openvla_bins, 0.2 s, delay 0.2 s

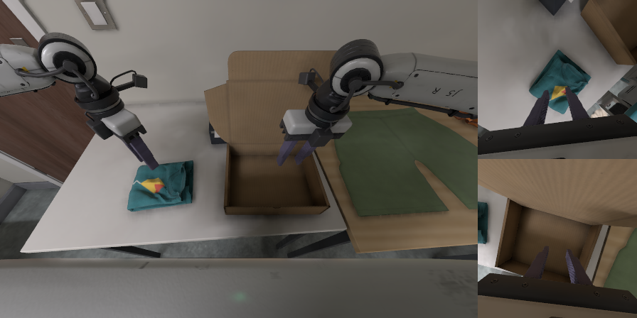R 145 2 456, -10 53 84, 99 -6 15, 45. L -261 4 454, 4 64 77, 81 43 -40, 42. Base. Head 0 54. Camera 489, 0 -58 -81

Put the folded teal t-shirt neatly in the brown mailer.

111 128 128 127 128 128 89 117 130 126 132 147 149 84 128 128 128 128 128
